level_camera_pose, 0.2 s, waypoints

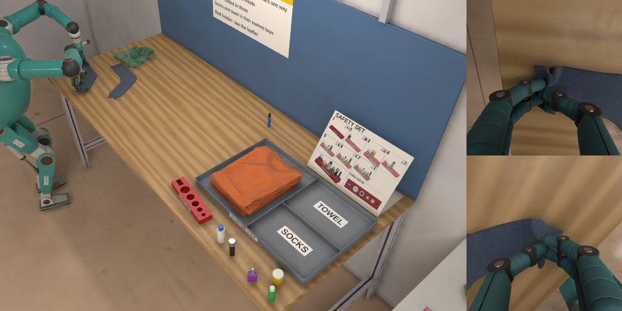R -915 1454 2188, -2 100 1, -29 0 -96, 0, tips 0 -6 142, 12 6 144, -12 6 145. L -975 1453 2468, 0 100 0, 63 0 -78, 0, tips 0 5 142, 12 -6 144, -12 -7 144. Base. Camera 1488, -1 68 74, 100 1 0
R271863797498600501471500404000t500500500i500500500m500500500 L256863867500600500563500422000t500500500i500500500m500500500 B500500500

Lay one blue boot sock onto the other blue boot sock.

R272858797498600500471500404000t500515492i500488495m500488495 L257858868t500488494i500512495m500510496
